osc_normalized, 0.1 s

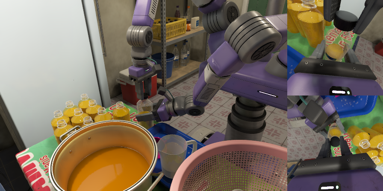R 402 -261 155, 0 0 -100, 100 4 0, 31. L 407 -273 61, 39 -84 -37, -91 -42 0, 59. Camera 858 252 539, -58 -65 -49, -72 69 -6

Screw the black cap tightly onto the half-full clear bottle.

[0.000, 0.000, 0.000, 0.000, -0.002, -0.316, 0.48, -0.002, 0.000, -0.001, 0.000, 0.000, 0.000, -0.13]
